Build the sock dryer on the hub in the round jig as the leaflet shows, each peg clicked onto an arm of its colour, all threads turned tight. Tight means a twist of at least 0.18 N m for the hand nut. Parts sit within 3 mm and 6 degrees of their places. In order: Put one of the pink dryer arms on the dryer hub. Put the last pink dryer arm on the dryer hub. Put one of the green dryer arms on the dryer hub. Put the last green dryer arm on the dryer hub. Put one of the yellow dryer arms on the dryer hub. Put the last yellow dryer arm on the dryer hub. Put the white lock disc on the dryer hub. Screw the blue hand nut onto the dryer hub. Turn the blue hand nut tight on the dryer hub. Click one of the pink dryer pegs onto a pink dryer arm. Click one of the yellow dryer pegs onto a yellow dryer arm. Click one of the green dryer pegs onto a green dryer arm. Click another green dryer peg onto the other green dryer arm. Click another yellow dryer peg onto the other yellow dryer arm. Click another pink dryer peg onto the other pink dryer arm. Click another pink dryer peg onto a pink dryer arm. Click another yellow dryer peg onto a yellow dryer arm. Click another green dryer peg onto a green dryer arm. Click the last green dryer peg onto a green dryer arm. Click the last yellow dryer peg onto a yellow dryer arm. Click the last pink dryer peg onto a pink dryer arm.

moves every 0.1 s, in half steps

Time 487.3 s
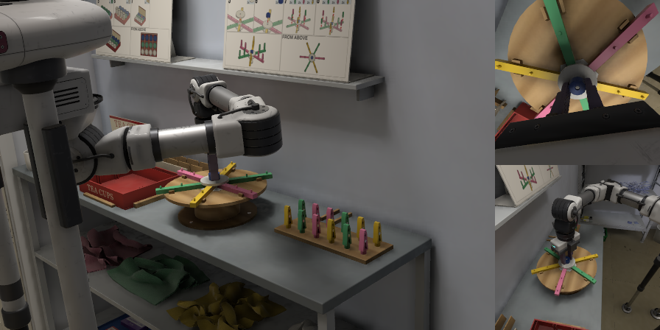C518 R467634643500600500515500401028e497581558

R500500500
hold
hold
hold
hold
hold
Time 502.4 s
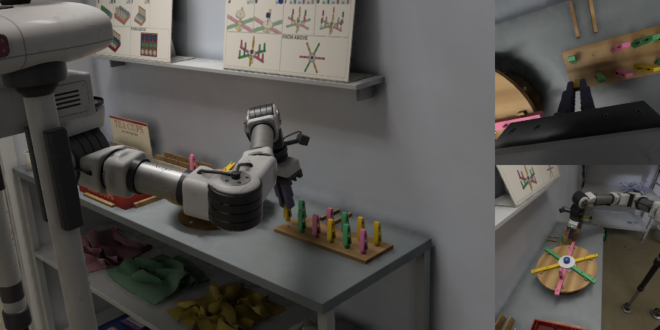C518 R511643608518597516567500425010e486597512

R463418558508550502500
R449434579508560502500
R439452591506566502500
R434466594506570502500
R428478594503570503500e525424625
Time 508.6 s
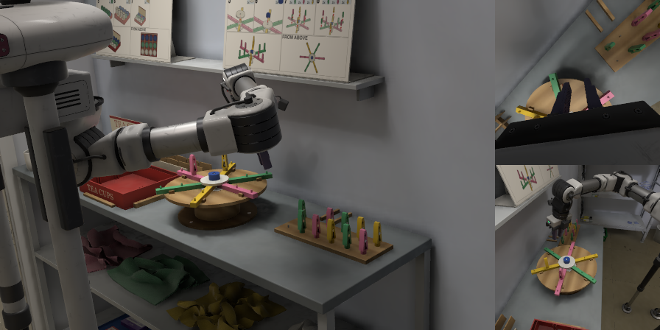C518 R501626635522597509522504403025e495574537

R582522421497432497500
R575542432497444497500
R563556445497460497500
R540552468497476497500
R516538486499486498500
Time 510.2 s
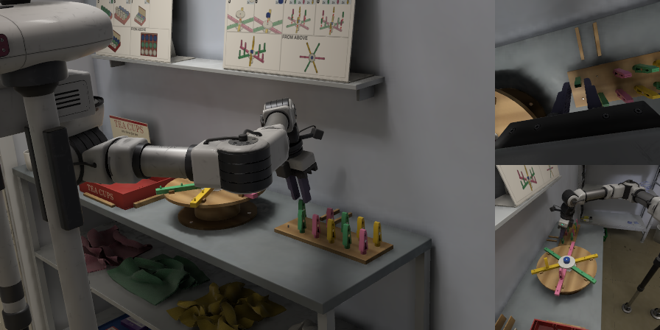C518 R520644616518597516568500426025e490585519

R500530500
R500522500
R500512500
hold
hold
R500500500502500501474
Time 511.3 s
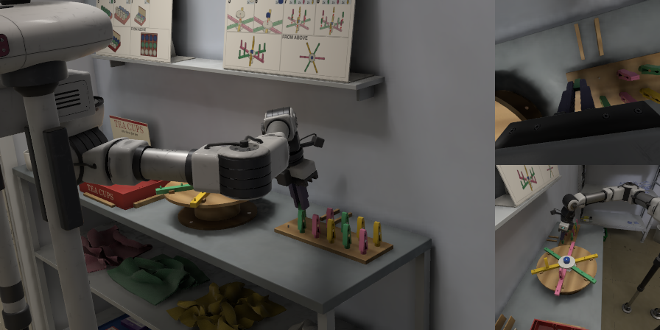C518 R520648616517597517568501426010e490588519

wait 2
R500486500
R498468501
R486440504498494499500
R471420508498486499500
R441416517498476499500
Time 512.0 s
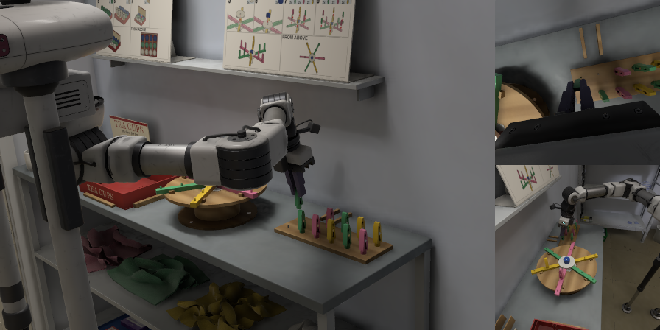C518 R518637617517597517571500429010e490582519

R414426524498466501500e502468509
R394444531496456501500e505476518
R387460533495448503500e508484523
R385472534497444503500e510492530
R382480536499442502500
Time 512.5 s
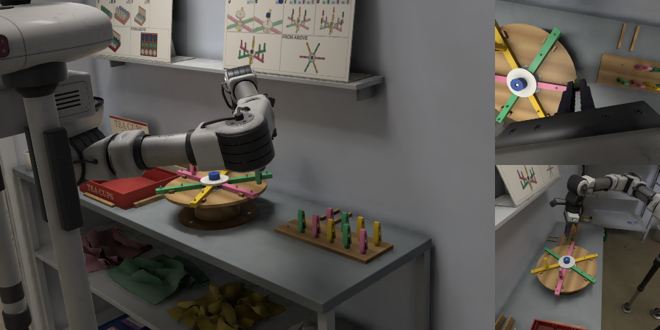C518 R492623624509598520592499462010e491576524

R382488538499440502500
R379494539501440502500
R379498539502444501500
R381500540504450501500
R388502537504464501500
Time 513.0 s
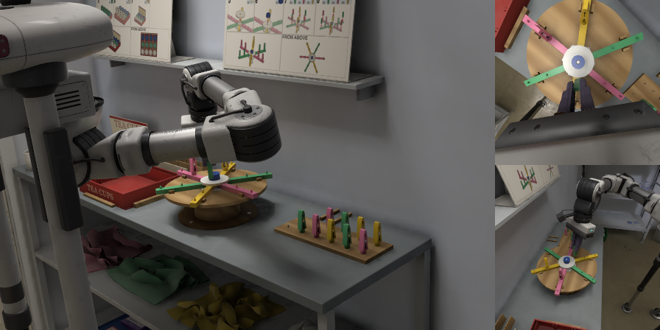C518 R462621634498597523599499510010e495576538

R400504530503478503500
R430504520501490502500
R457502513501494502500
R481502507500498500500
R491502504
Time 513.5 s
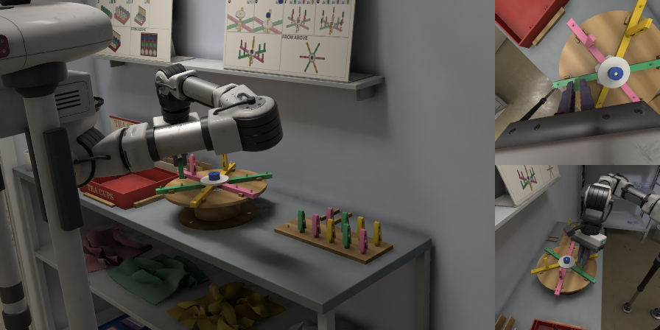C518 R446622639495597524598500522010e496574549

R498500501500500500500
R500500500
hold
hold
hold
R501506498
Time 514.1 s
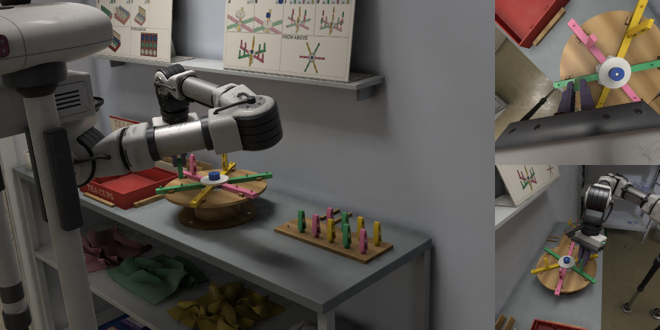C518 R445622639495597524598500522010e496574550

R499510498e502514499
R499514498
R500514500
R500514500
R501512498
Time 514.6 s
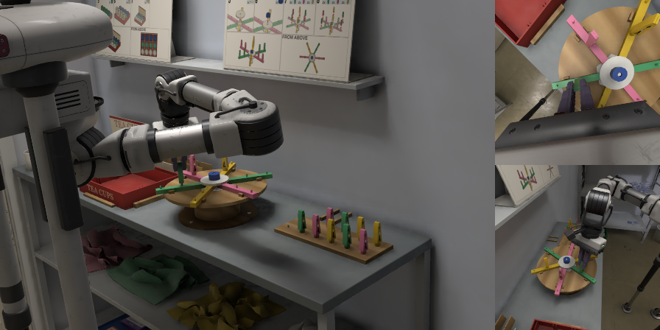C518 R445625639495597524598500522010e497577550

R500514500
R500516500
R500520500
R500520500
R500516500
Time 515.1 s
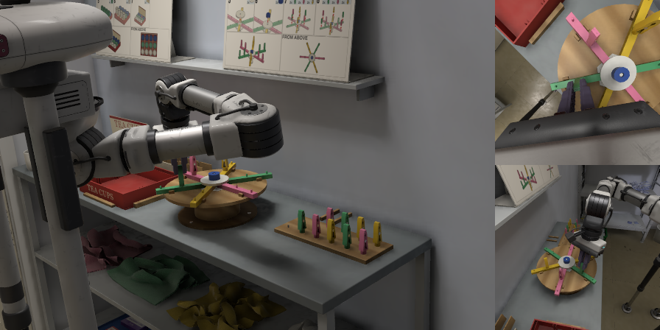C518 R445627639495597524598500522010e497578549

hold
hold
R500502500
R500494500
R500492500
hold
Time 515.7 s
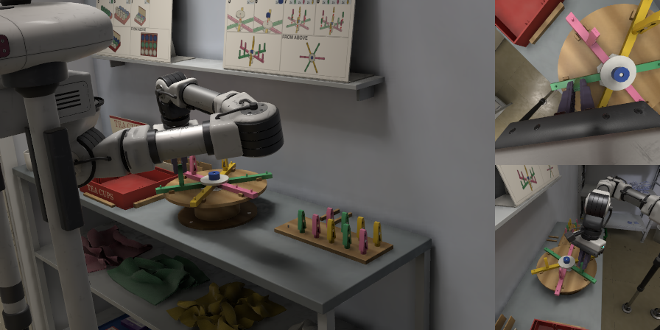C518 R445626639494597523598500522010e497578549

hold
hold
hold
R500504500
R500508500500500500515
hold
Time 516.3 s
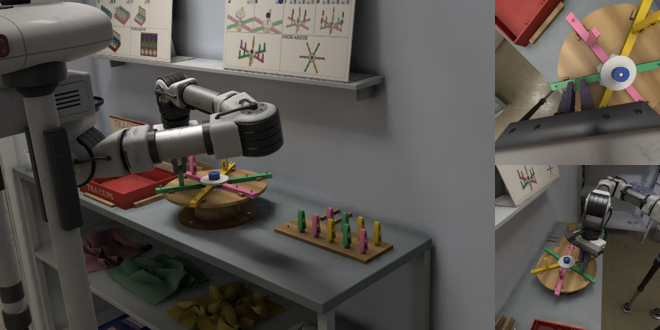C518 R445627639495597523598500522010e497578549

hold
hold
hold
hold
R500484500
R501462498
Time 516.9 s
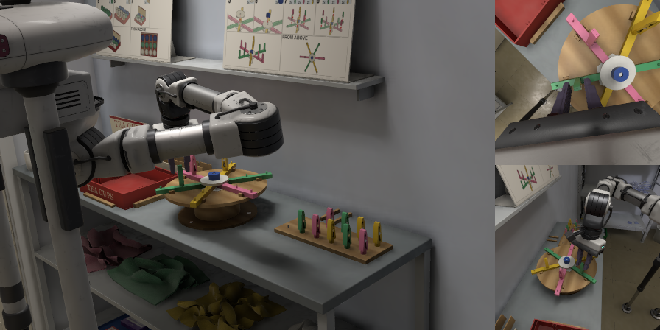C518 R445625639495597523598500522025e497577549

R510430494500504500500
R525408486500512500500
R556408470498522499500
R586426453496532501500
R608450441496540501500
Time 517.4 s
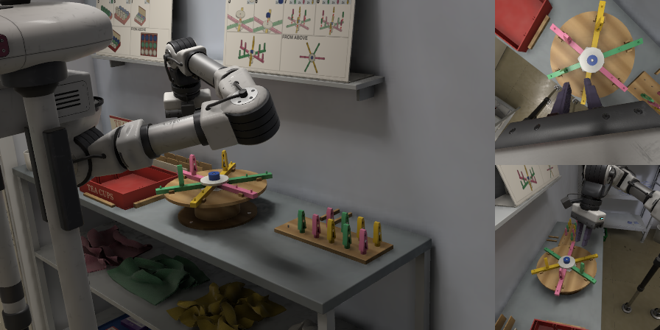C518 R459605632499597523600501504025e494568540

R617470437496544501500
R620486436498548499500
R622498436498552499500e474508420
R622512434499554498500e476516431
R620528436499552498500e476518437
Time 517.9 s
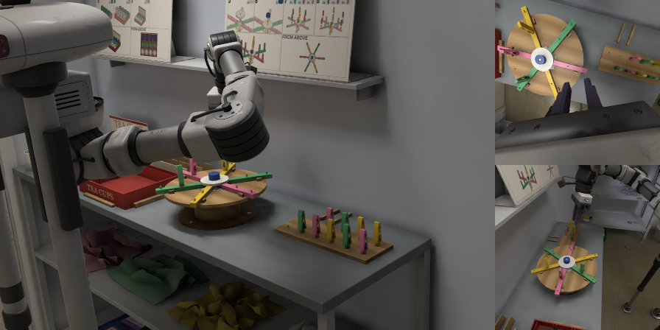C518 R489604615508598520592500461025e488569519

R614546440501550498500
R607564445502548499500
R595582450503542497500
R585598455501536496500
R566608464501528498500
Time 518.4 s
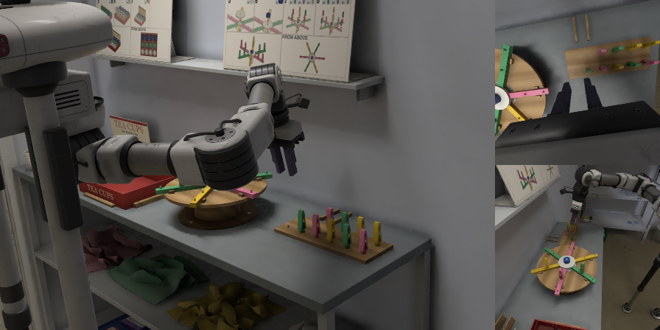C518 R514623602516597516571500430025e483578507

R548608476501518498500
R527584487
R512554495
R502528499
R500514500
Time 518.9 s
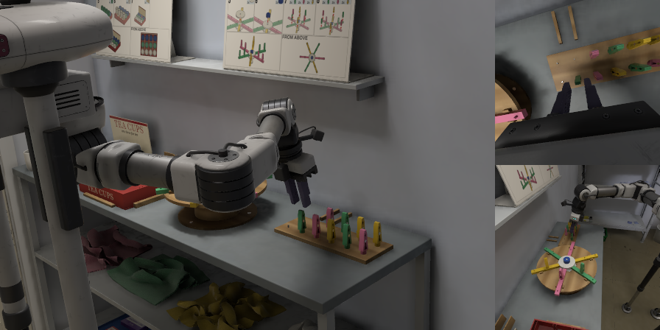C518 R519639599517597516568500426025e482587504

hold
hold
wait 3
R502510501
R501522502
R501532502502500501500
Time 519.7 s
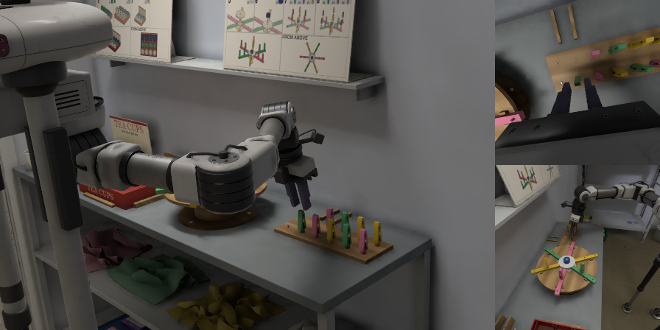C518 R519641600518597516568500426025e482588504

R499534502
R500530500
R501522498
R500512500
hold
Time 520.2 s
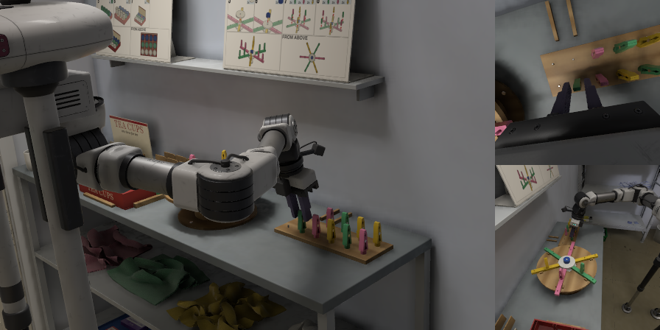C518 R519648600517597517568501426025e482591504

hold
R500500500500500500474
hold
hold
hold
hold
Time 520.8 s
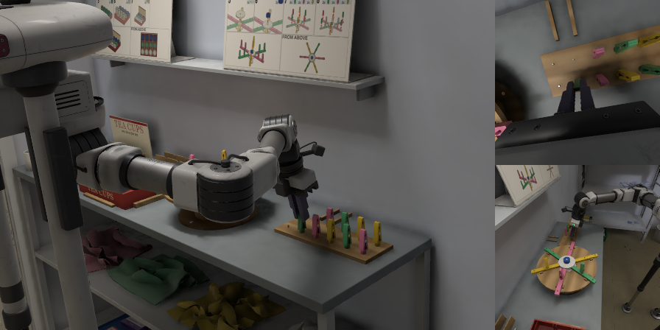C518 R519648600517597517568501426010e482591504

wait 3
R500484500
R499464502500498500500
R492436514499484498500e509472513
R483416533497466497500e517464521
R466420561497448497500
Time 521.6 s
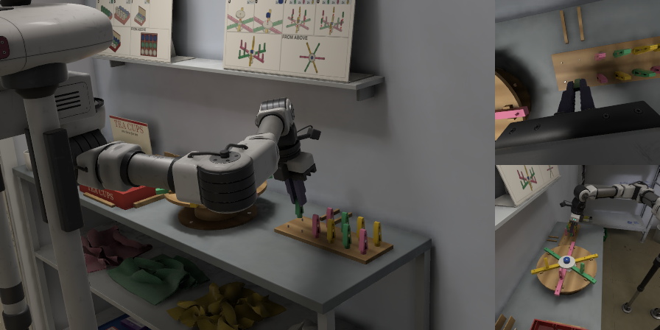C518 R518639602517597517573499432010e483586506

R452436584499436498500
R437462599498428499500
R432474603498426499500
R426484602499428502500
R424486601501432502500
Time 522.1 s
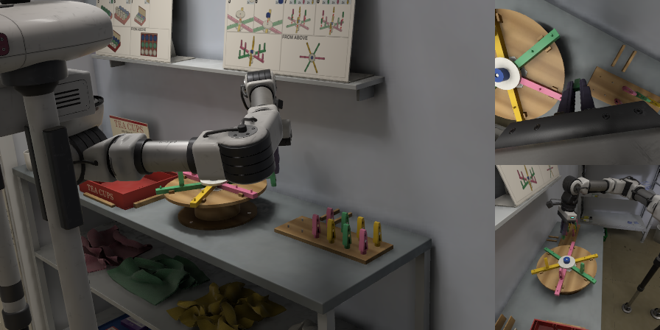C518 R502626627505597523599498490010e492581524

R426486600501442504500
R434486594501456504500
R453488572501476502500e513500574
R473490544e506502545
R490494522
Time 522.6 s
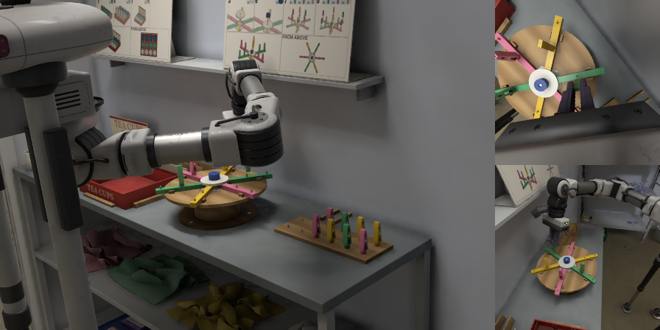C518 R488623647495597523598500522010e497581544

R495496511
hold
hold
hold
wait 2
R500506500
